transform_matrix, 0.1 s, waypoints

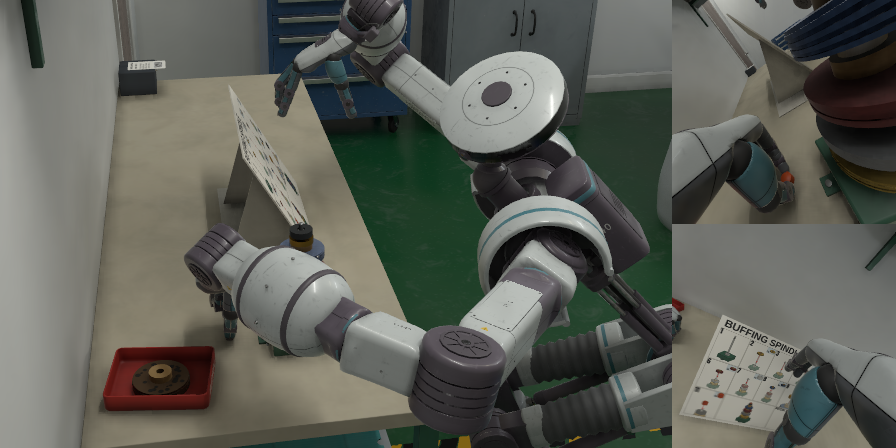R 590 -119 287, 0 0 -100, 100 0 0, 119, tips 21 -14 152, 30 130 154, 6 130 154. L 709 289 21, 1 -5 -100, -34 94 -5, 5, tips 21 -38 153, 24 -72 154, 9 -54 81. Camera 388 1635 961, 8 -88 -47, -100 -9 0
right matrix: 0.000 1.000 0.003 0.590 1.000 0.000 0.001 -0.119 0.001 0.003 -1.000 0.287; gripper: 0.119; thumb: 0.021 -0.014 0.152; index: 0.030 0.130 0.154; middle: 0.006 0.130 0.154
left matrix: -0.942 -0.336 0.010 0.709 -0.336 0.941 -0.047 0.289 0.006 -0.047 -0.999 0.021; gripper: 0.005; thumb: 0.021 -0.038 0.153; index: 0.024 -0.072 0.154; middle: 0.009 -0.054 0.081

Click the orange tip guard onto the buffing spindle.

right matrix: 0.000 1.000 0.000 0.590 1.000 0.000 0.001 -0.120 0.001 0.000 -1.000 0.287; thumb: 0.021 -0.013 0.152
left matrix: -0.942 -0.336 0.012 0.705 -0.336 0.941 -0.051 0.288 0.006 -0.052 -0.999 0.059; gripper: 0.001; thumb: 0.022 -0.050 0.150; index: 0.026 -0.060 0.150; middle: 0.009 -0.056 0.079
